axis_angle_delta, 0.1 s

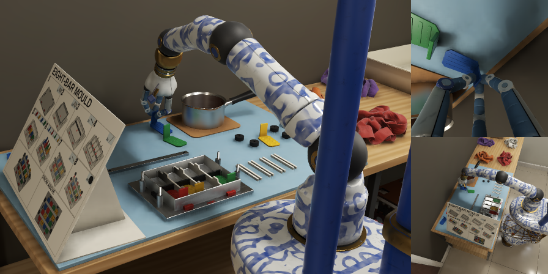R 772 -12 63, 38 -1 -92, 90 21 37, 4, tips 0 -16 147, 7 3 148, -6 3 147. Base. Camera -595 789 701, 74 -53 -41, -57 -82 4

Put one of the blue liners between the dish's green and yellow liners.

position: -2.1 0.1 3.5; rotation: -0.47 0.25 0.84 2.4; gripper: 1.7; thumb: 0.0 2.7 -1.5; index: -2.8 -1.6 -2.6; middle: 2.9 -1.6 -2.7
base: 0.0 0.0 0.0
